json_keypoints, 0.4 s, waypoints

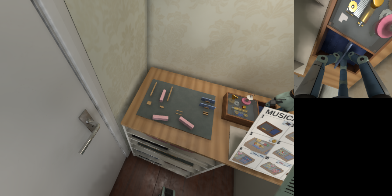R 589 -249 76, -3 2 -100, 100 0 -3, 1, tips 0 -9 147, 6 6 146, -7 5 145. Base. Camera 40 236 699, 54 20 -82, 36 -93 0
{"arm": {"points": [592.0, -250.8, 195.8, 577.9, -248.9, 76.2, 599.2, -248.9, 75.6], "thumb": [0.0, -9.2, 146.7], "index": [5.9, 5.5, 146.3], "middle": [-6.8, 5.4, 145.4]}, "base": [0.0, 0.0, 0.000]}

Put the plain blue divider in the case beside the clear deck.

{"arm": {"points": [589.8, -250.5, 193.6, 576.3, -248.7, 73.9, 596.3, -248.5, 73.3], "thumb": [0.0, 5.1, 139.1], "index": [-8.5, -5.5, 135.6], "middle": [6.2, -3.9, 136.5]}, "base": [0.1, 0.2, 0.000]}
